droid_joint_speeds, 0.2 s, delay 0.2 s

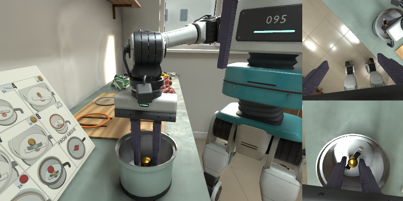R joints 76 26 -80 76 77 -91 17, 541 -145 63, 0 0 -100, 53 -85 0, 32. L joints 109 16 -84 80 -74 104 -112, 465 45 301, 0 0 -100, 0 -100 0, 128. Torso joints 380. Base. Camera 786 82 334, -71 -62 -33, -66 75 1

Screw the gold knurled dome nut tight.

[0.08, -0.01, -0.13, -0.04, 0.10, 0.06, -2.09, 0.75, 0.00, 0.00, 0.00, -0.01, 0.00, 0.00, 0.00, 0.00, 0.000, 0.000, 0.000, 0.00]
